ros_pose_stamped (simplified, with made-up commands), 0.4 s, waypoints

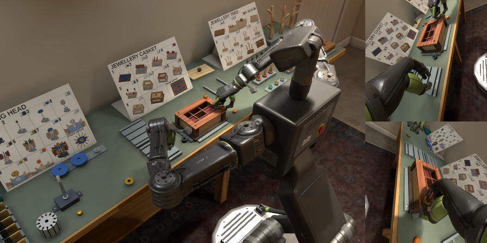R 415 -91 82, 6 9 -99, 48 87 11, 13, tips 17 27 107, 17 67 108, 6 43 74, -10 40 66, -21 39 60. L 371 278 125, -1 -1 -100, -64 77 0, 13, tips 15 -33 124, 23 -61 125, 6 -61 126, -9 -40 66, -21 -39 59. Base. Camera -391 886 1125, 56 -50 -67, -67 -74 -1
right_pose: {position: {x: 0.4153, y: -0.0911, z: 0.0819}, orientation: {x: 0.252, y: 0.966, z: 0.051, w: 0.019}}
right_gripper: {position: 0.0133}
right_thumb: {thumb_x: 0.0173, thumb_y: 0.0268, thumb_z: 0.1065}
right_index: {index_x: 0.0175, index_y: 0.0667, index_z: 0.1076}
right_middle: {middle_x: 0.0060, middle_y: 0.0435, middle_z: 0.0736}
right_ring: {ring_x: -0.0101, ring_y: 0.0402, ring_z: 0.0658}
right_little: {little_x: -0.0214, little_y: 0.0391, little_z: 0.0596}
left_pose: {position: {x: 0.3705, y: 0.2784, z: 0.1245}, orientation: {x: 0.342, y: -0.940, z: 0.003, w: 0.005}}
left_gripper: {position: 0.0134}
left_thumb: {thumb_x: 0.0148, thumb_y: -0.0325, thumb_z: 0.1240}
left_index: {index_x: 0.0233, index_y: -0.0611, index_z: 0.1252}
left_middle: {middle_x: 0.0060, middle_y: -0.0609, middle_z: 0.1258}
left_ring: {ring_x: -0.0094, ring_y: -0.0403, ring_z: 0.0658}
left_little: {little_x: -0.0212, little_y: -0.0395, little_z: 0.0592}
base: {forward: 0.0000, left: 0.0000, turn_left: 0.000}

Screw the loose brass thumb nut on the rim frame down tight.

right_pose: {position: {x: 0.4164, y: -0.0919, z: 0.0816}, orientation: {x: 0.041, y: 0.998, z: 0.042, w: 0.031}}
right_gripper: {position: 0.0132}
right_thumb: {thumb_x: 0.0178, thumb_y: 0.0267, thumb_z: 0.1067}
right_index: {index_x: 0.0175, index_y: 0.0664, index_z: 0.1075}
right_middle: {middle_x: 0.0060, middle_y: 0.0435, middle_z: 0.0746}
right_ring: {ring_x: -0.0101, ring_y: 0.0403, ring_z: 0.0656}
right_little: {little_x: -0.0212, little_y: 0.0391, little_z: 0.0598}
left_pose: {position: {x: 0.3705, y: 0.2781, z: 0.1247}, orientation: {x: 0.342, y: -0.940, z: 0.003, w: 0.005}}
left_thumb: {thumb_x: 0.0147, thumb_y: -0.0320, thumb_z: 0.1242}
left_index: {index_x: 0.0238, index_y: -0.0616, index_z: 0.1257}
left_middle: {middle_x: 0.0060, middle_y: -0.0607, middle_z: 0.1257}
left_ring: {ring_x: -0.0094, ring_y: -0.0403, ring_z: 0.0659}
left_little: {little_x: -0.0210, little_y: -0.0395, little_z: 0.0592}
base: {forward: 0.0000, left: 0.0001, turn_left: 0.000}
